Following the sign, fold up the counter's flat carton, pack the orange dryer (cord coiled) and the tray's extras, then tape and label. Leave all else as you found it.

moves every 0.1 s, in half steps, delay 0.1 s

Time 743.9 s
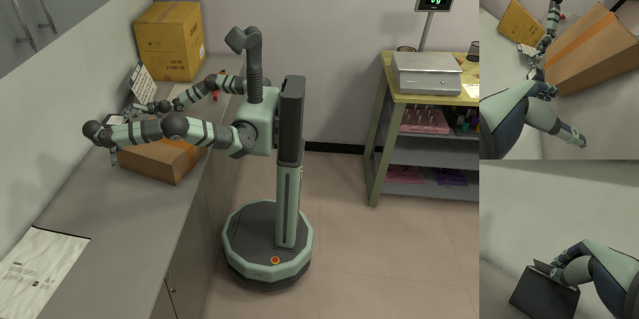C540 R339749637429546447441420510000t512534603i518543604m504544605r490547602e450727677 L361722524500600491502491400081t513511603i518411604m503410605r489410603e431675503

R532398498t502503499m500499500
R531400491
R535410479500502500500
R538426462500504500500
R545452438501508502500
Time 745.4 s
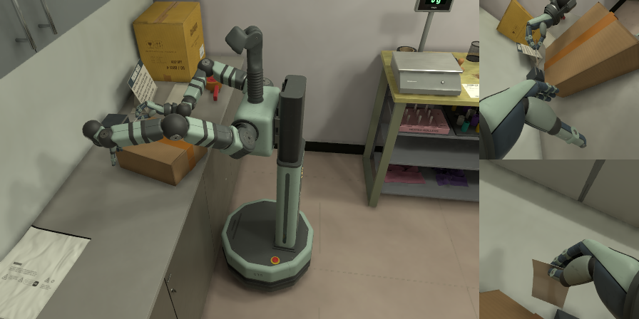C540 R374717583415542470450416523000t513533603i518543604m504544605r490547602e443698660 L362722524500600491502491400081t513511603i518411604m503410605r489410603e431674503

R551490405502514504500
R544490419502512504500
R536494437499510503500
R520496465
R509498490500502500500
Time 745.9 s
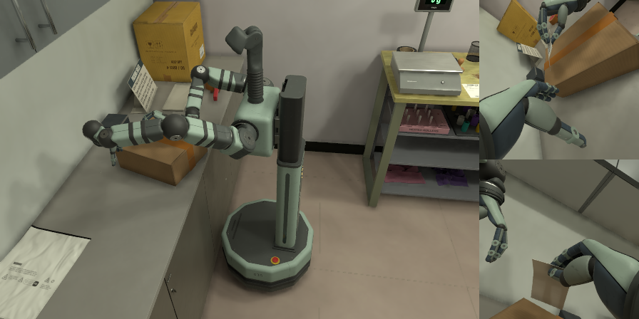C540 R384715564411541478455415527000t513533603i518543604m504544605r490547602e439697639 L362722524500600491502491400081t513511603i518411604m503410605r489410603e431674503

hold
hold
R503498501
hold
R506506500496500500500
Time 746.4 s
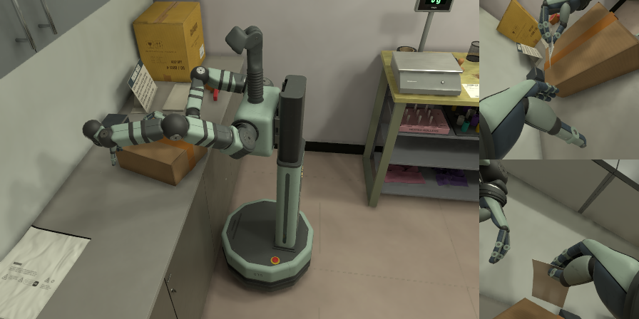C540 R384715564411541479454415527000t513533603i518543604m504544605r490547602e439697639 L362722524500600491502491400081t513511603i518411604m503410605r489410603e431674503

R510522498490498498500
R515538494485496495500
R520548491480496493500
R524550490481496491500
R528546488486498487500
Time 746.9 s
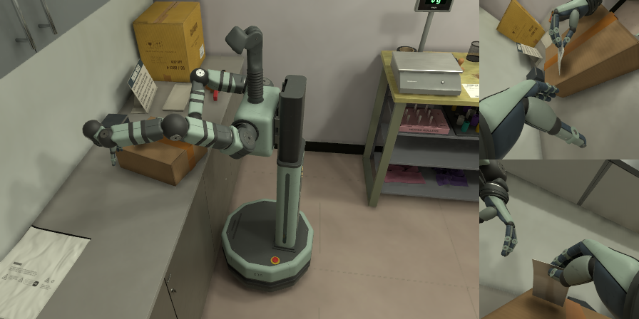C540 R387724562414541472450421536000t513533603i518543604m504544605r490547602e439698636 L362722524500600491502491400081t513511603i518411604m503410605r489410603e431674503

R526540489490500482500
R522536491492500482500
R516532496494500485500
R512524497494500490500
R510516498495500493500
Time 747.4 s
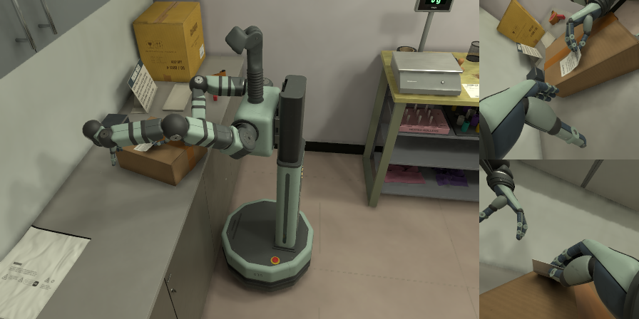C540 R392734559420551468440432541000t513533603i518543604m504544605r490547602e437707634 L362722524500600491502491400081t513511603i518411604m503410605r489410603e431674503

hold
hold
hold
L509504527
R503498501 L516510554
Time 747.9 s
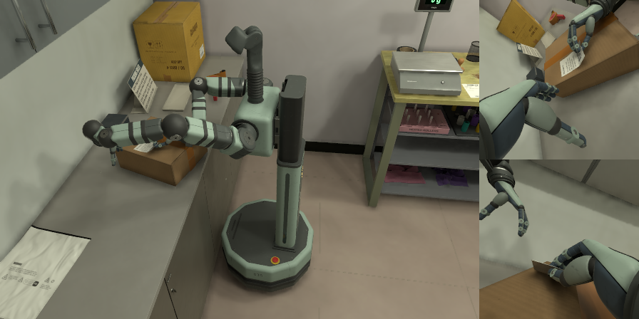C540 R393736559421552467438434542000t513533603i518542604m503545605r490547602e437709634 L362722525500600491502491400081t513511603i518411604m503410605r489410603e431674503

L521516582
L527520595
L532528593
L541534582
L548542567
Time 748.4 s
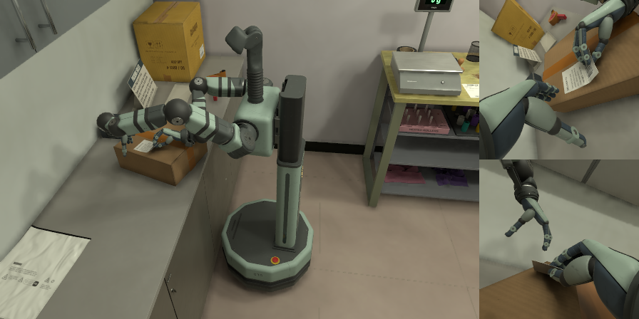C540 R393736559421552467438434542000t513533603i518542604m503545605r490547602e437709634 L367728546500600491502491400081t513511603i518411604m503410605r489410603e433666514

L550546551
L536540528
L518530512
L508522503
L504516500
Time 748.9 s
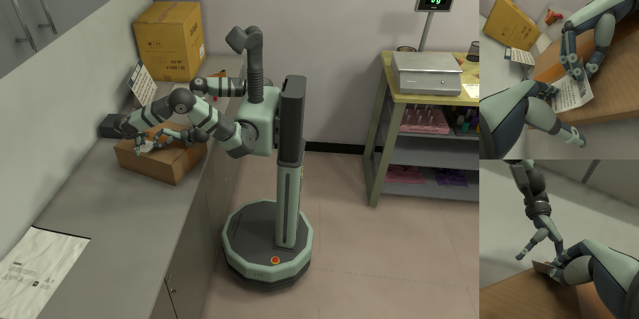C540 R393736559421552467439434542000t513533603i518542604m503545605r490547602e437709634 L375737555499600491502491400081t513511603i518411604m503411605r489410603e436661523

L504514500
hold
Rt503505499i499496498m500497499
Rt503504499
Rt502503499i500497499m500498499 Lm501499502
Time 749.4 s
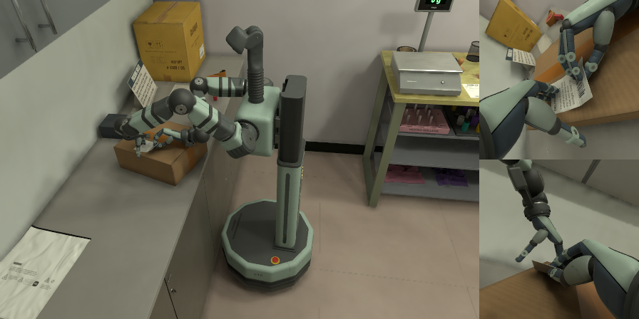C540 R393736559421552467439433542000t513533604i517542604m503545605r490547602e437709634 L375738555499600493502493400081t513511603i518411604m503411604r489410603e436661522

Rt501501500i500499500m500499500
Rt500500499i501501500m500501500 Lm501498502
Rt500499500r500501500
Ri500502500m500502500r500502500
Rt500499500m500502500
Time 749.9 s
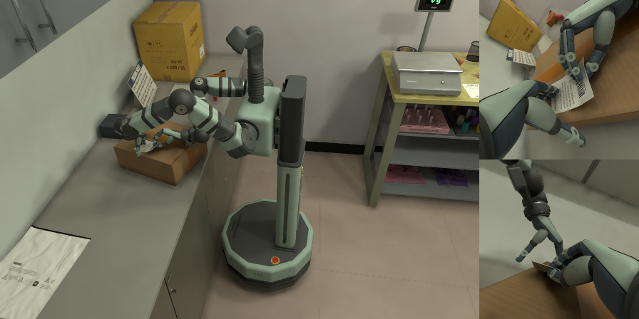C540 R393735559421552467439433542000t512532604i518543604m503546606r490547602e437709634 L375738555499600494503494400081t513511603i518411604m503411605r489410603e436661522

Rt501496500i500504500m500504500r500504500
Rt501495500 Lm501497501
Rt501495500i500503500
hold
hold
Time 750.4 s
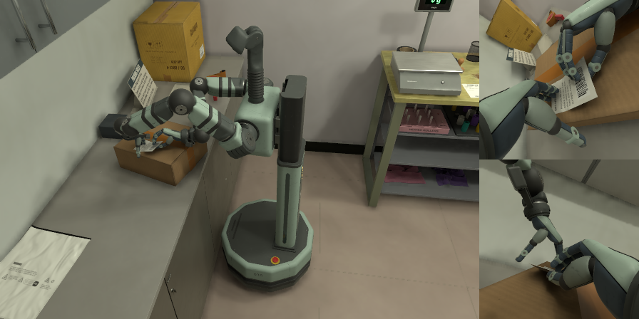C540 R393736559421552467439433542008t512527603i518547604m503550606r490551602e437709634 L375738555499600494503494400081t513511603i518411604m503411606r489410603e436661522

hold
R514496496 Lm501496500
R524490490
R541480483
R554466484t504498501
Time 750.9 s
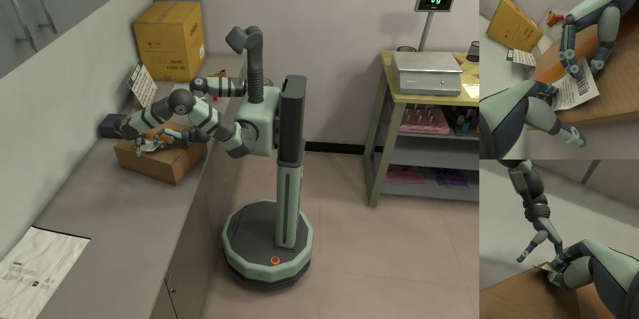C540 R396734558421552467439433543009t509528603i518547604m503550606r490552602e437708632 L375738556499600494502494400081t513511603i518411604m506408605r489410603e436661522

R562448498t505499501
R557440526t501500501i500503501m500502500 Lm498501501
R548448562t499501500i500504501r500501500
R544460588 Lm498504501
R535472587 Lm498504501
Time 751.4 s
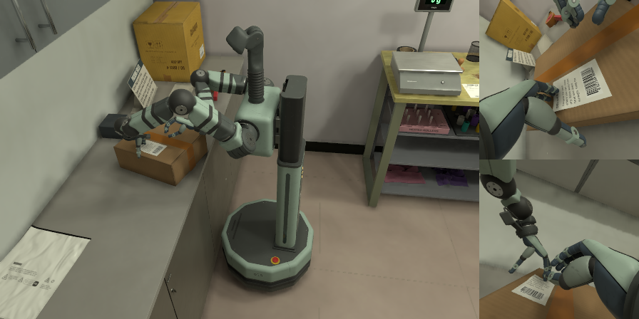C540 R409722564421552467438434542012t513527604i518550605m503552606r490552602e438700636 L376738555499600494502494400081t513511603i518411604m505406605r489410603e436662522

R528480571i500501500 Lm498504501
R514490539 Lm498504502
Ri500501500 Lm497504502
hold
R500500500 Lm497505502
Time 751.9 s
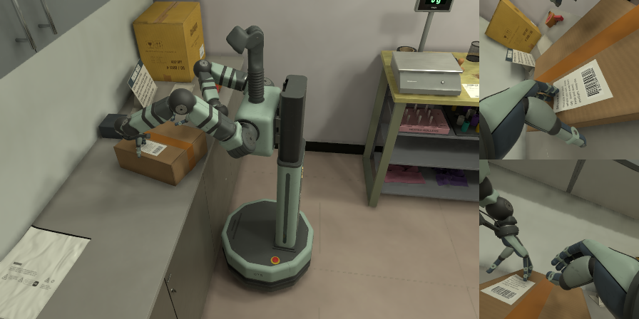C540 R413719577421552467438433542012t513527604i518552605m503552606r490553602e441695649 L376738556499600494502494400081t513511603i518411604m504408605r489410603e436662522

Lm497506502
L506510498
L513510495m497507502
L524508490
L532508484
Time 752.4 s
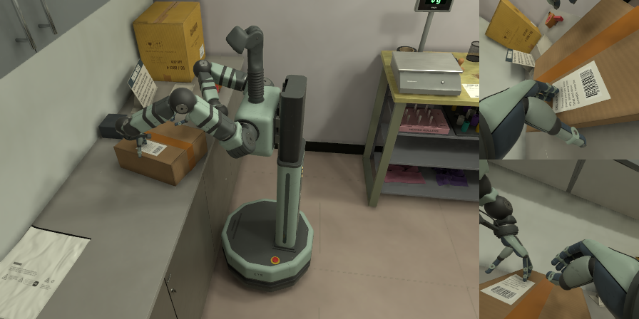C540 R413719577421552467438434542012t513527604i518552605m503552606r490553602e441695649 L377738555499600494502494400081t513511603i518411604m500408605r489410603e437661522

L540508481494500496500m501508502
L543508478m504509502
L543508478
L541508478m505510502
L541508478
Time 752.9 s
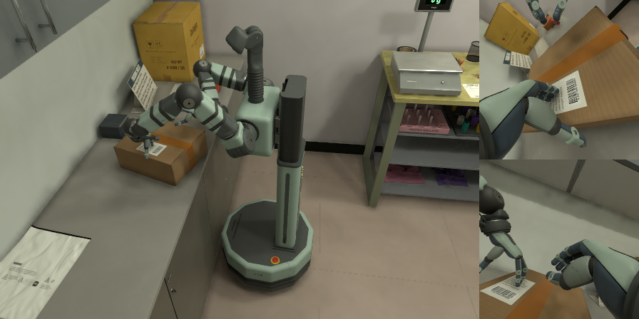C540 R413719577421552467438433542012t513527604i518552605m503552606r490553602e441694649 L386738551499600493503494400081t513511603i518411604m500408605r489410603e443656522

L543508478m504510502
L543508478m504510503
L541508478m505509503
L537508480
L531510485m505509502
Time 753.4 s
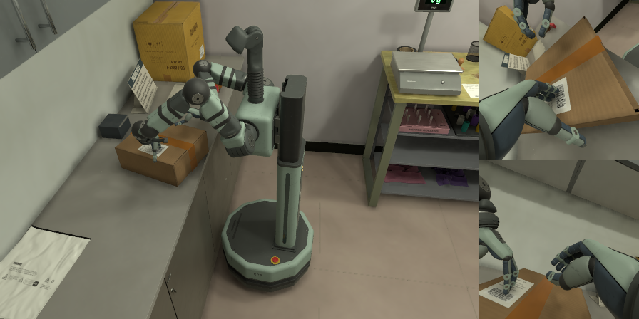C540 R413719577421552467438434542012t513527604i518552605m503552606r490553602e441694649 L395738547499600494503494400081t513511603i518411604m501410605r489410603e450652521

L520510490m505509502
hold
Lm505509502
hold
hold
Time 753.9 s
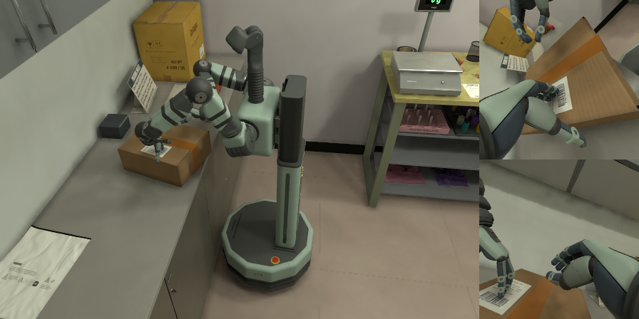C540 R413719577421552467438434542012t513527604i518552605m503552606r490553602e441694649 L397738545499600494503494400081t513511603i518411604m503410605r489410603e453651521

L506504498
L503498497
L507494495m501506501
L515494494m501504500
R503498501 L518496492m501501499
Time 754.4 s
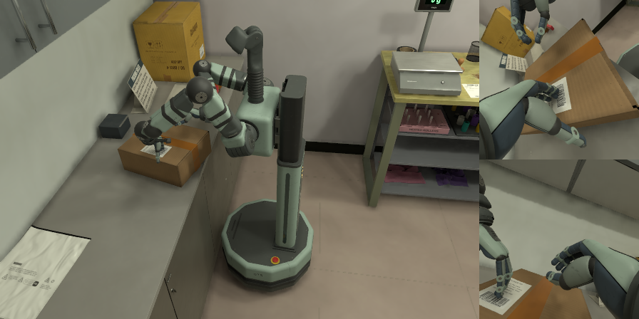C540 R413719576421552467438434542012t513527604i518552605m503552606r490553602e441695649 L398737545500600492502492400081t513511603i518411604m507417607r489410603e453651521

L519500494m499495499
L514508496m497493499
L506514500
L503514501m498495499
L499516503m497494500
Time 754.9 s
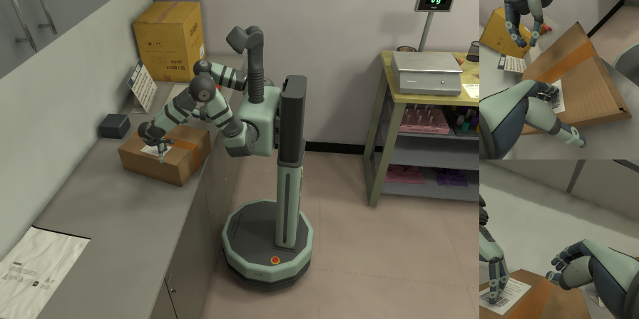C540 R413719576421552467439433542012t513527604i518552605m503552606r490553602e441694649 L401738543500600492502492400081t513511603i518411604m505415605r489410603e455650521

L492516506
L484514509m497493500
L480514510m496492500
L478514509m496491500
L480512509m495492501
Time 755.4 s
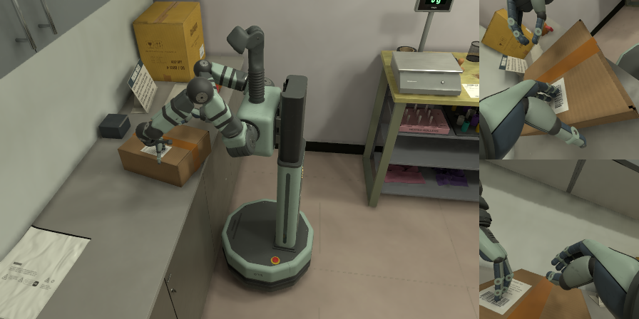C540 R413719576421552467439433542012t513527604i518552605m503552606r490553602e441695649 L398738545499600494501494400081t513511603i518411604m505412604r489410603e453651521

L480512510
L484512509m495495501
L488512507m495497501
L492512506m495499502
Lm495501502
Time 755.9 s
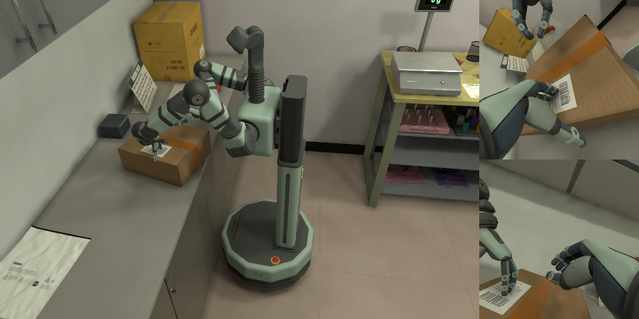C540 R413719576421552467439433542012t513527604i518552605m503552606r490553602e441695650 L394738547500600494501494400081t513511603i518411604m504405604r489410603e449653520

Lm496502502
Lm496504502
L500510500m497505502
L502492499m498507502
L500472500m499508502
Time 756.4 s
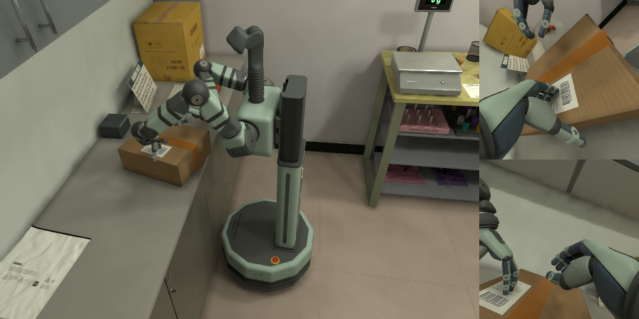C540 R413719577421552467439433542012t513527604i518552605m503552606r490553602e441695649 L394738547500600494501494400081t513511603i518411604m501404605r489410603e449653520

L501454502m501507501
L505450502m502501499
L504466500m502499499
Lm502498499
hold
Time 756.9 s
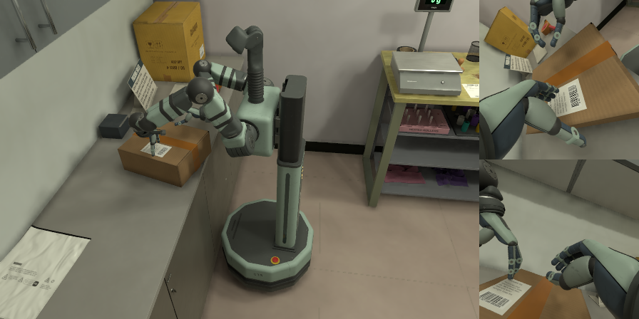C540 R413719577421552467439433542012t513527604i518552605m503552606r490553602e441694649 L394729547500600491502491400081t513511603i518411604m502411605r489410603e454651520

hold
hold
hold
L503498503
L503496503
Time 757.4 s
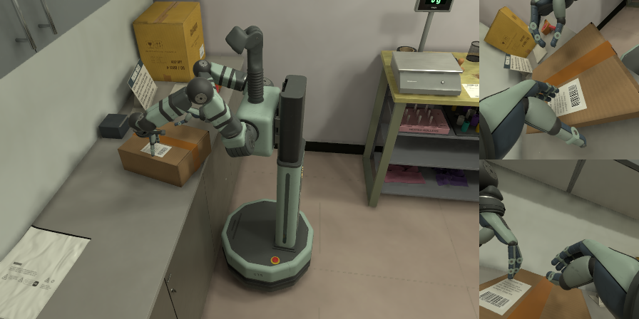C540 R413719577421552467438434542012t513527604i518552605m503552606r490553602e441694649 L394729546501600491502491400081t513511603i518411604m503410605r489410603e453651520

hold
L503498503
hold
hold
B497499500
B487497500
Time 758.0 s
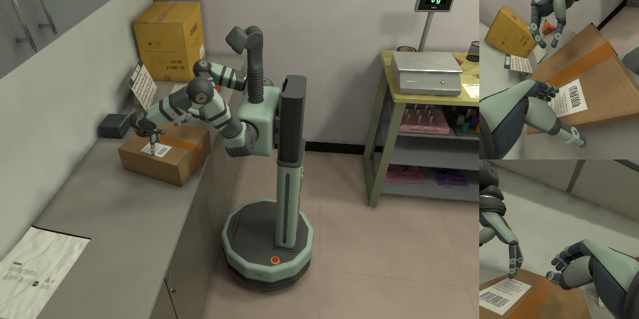C540 R413719576421552467438434542012t513527604i518552605m503552606r490553602e441694649 L394729547501600491502491400081t513511603i518411604m503410605r489410603e454650520

B473493500
B459490500
B448487499
B441486499
B439485499
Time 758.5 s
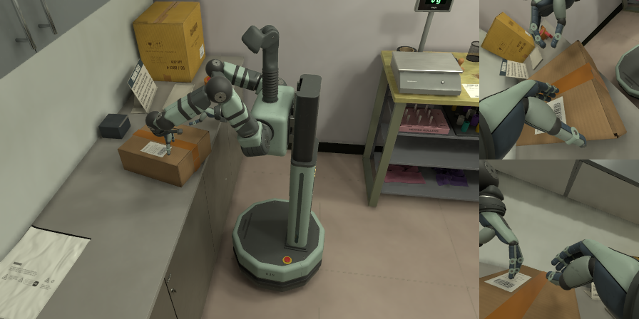C540 R433719576421552467439433542012t513527604i518552605m503552606r490553602e457694649 L413729547500600491502491400081t513511603i518411604m503410605r489410603e470650520

B440485500
B444486500
B453488500
B465491500
B478495500
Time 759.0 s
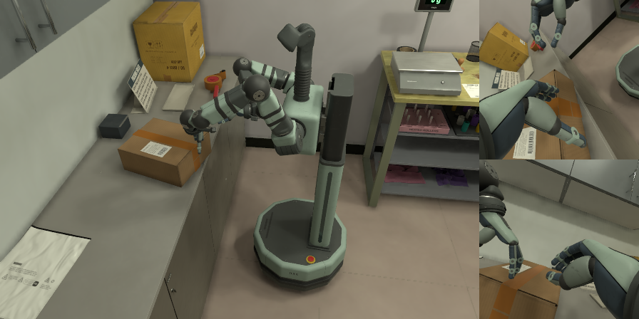C540 R462718576421551467439433542012t513527604i518552605m503552606r490553602e488695649 L443729547500600491502491400081t513511603i518411604m503410605r489410603e500651520

hold
hold
hold
hold
hold
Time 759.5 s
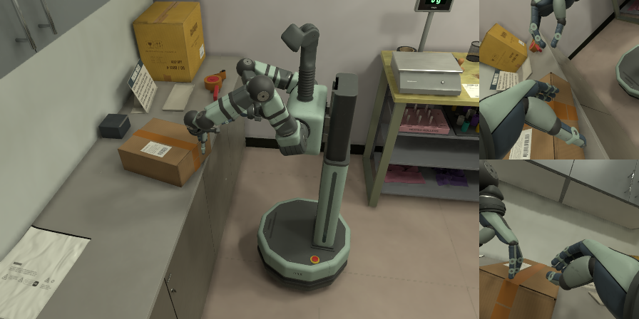C540 R464719576421552467438434543012t513527604i518552605m503552606r490553602e493695649 L445730547501600491502491400081t513511603i518411604m503410605r489410603e505651519

hold
hold
hold
hold
hold
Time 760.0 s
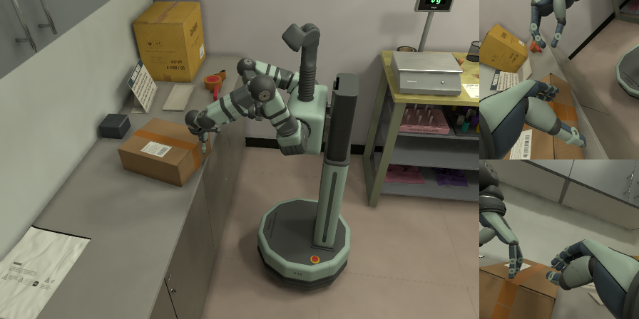C540 R465719576421552467438434542012t513527604i518552605m503552606r490553602e493695649 L446729547501600491502491400081t513511603i518411604m503410605r489410603e505651519

L503512501
L501528502
L499546503
L496554502
L494554502
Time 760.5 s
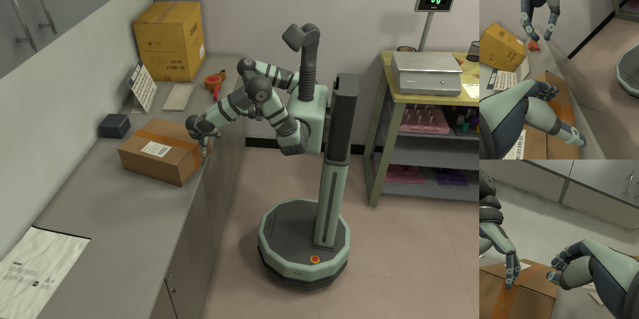C540 R465719576421552467439434542012t513527604i518552605m503552606r490553602e493694649 L445736547501600491502491400081t513511603i518411604m503410605r489410603e503652521

L494546502
L492528506
L487510510
L481498512
L481498512
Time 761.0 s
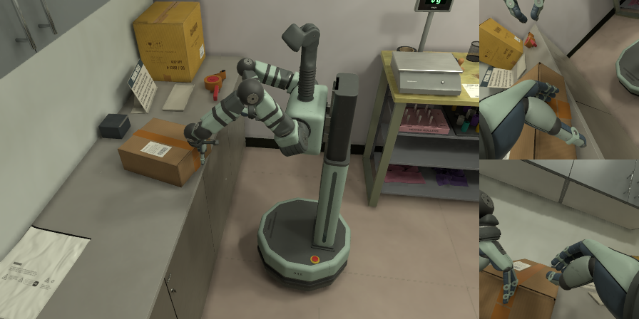C540 R465719576421552467439434542012t513527604i518552605m503552606r490553602e493694649 L441744548501600491502491400081t513511603i518411604m503410605r489410603e495656523

L481498512
L481498512r499499499
L479498511
L480498510r498498499
L484498509
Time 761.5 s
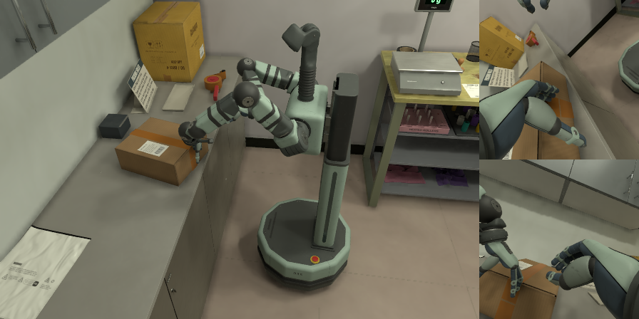C540 R465719576421552467439433542012t513527604i518552605m503552606r490553602e493694649 L436744550501600491502491400081t513511603i518411604m503410605r491411602e492658523

L489498509
Lr498498499
hold
Lr498498500
Lr498498500
